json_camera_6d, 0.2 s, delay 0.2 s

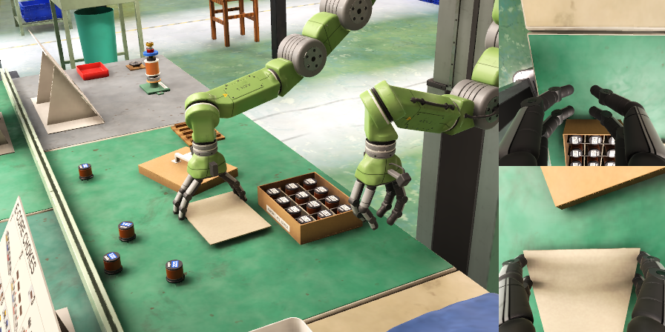R -99 100 1601, 5 90 42, 89 -24 40, 126, tips 18 -84 140, 18 85 140, -18 85 140, -18 -84 140. L 270 108 1338, 5 90 43, -91 21 -35, 24, tips 19 20 146, 18 -20 147, -18 -20 146, -18 20 146. Base. Camera 779, -5 -90 -43
{"right": {"position": [-0.099, 0.100, 1.601], "rotation": [-0.459, -0.356, 0.814, 0.887, -0.236, 0.397], "gripper": 0.126, "thumb": [0.018, -0.084, 0.140], "index": [0.018, 0.085, 0.140], "middle": [-0.018, 0.085, 0.140], "ring": [-0.018, -0.084, 0.140]}, "left": {"position": [0.270, 0.108, 1.338], "rotation": [0.406, 0.374, -0.834, -0.913, 0.214, -0.348], "gripper": 0.024, "thumb": [0.019, 0.020, 0.146], "index": [0.018, -0.020, 0.147], "middle": [-0.018, -0.020, 0.146], "ring": [-0.018, 0.020, 0.146]}, "base": [0.000, 0.000, 0.000]}

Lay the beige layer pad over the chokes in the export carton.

{"right": {"position": [-0.101, 0.066, 1.585], "rotation": [-0.459, -0.356, 0.814, 0.887, -0.236, 0.397], "gripper": 0.126, "thumb": [0.018, -0.071, 0.146], "index": [0.018, 0.061, 0.149], "middle": [-0.018, 0.062, 0.148], "ring": [-0.018, -0.062, 0.149]}, "left": {"position": [0.270, 0.108, 1.338], "rotation": [0.406, 0.373, -0.834, -0.913, 0.215, -0.348], "gripper": 0.023, "thumb": [0.019, 0.020, 0.147], "index": [0.018, -0.019, 0.147], "middle": [-0.018, -0.019, 0.146], "ring": [-0.018, 0.020, 0.146]}, "base": [0.000, 0.000, 0.000]}
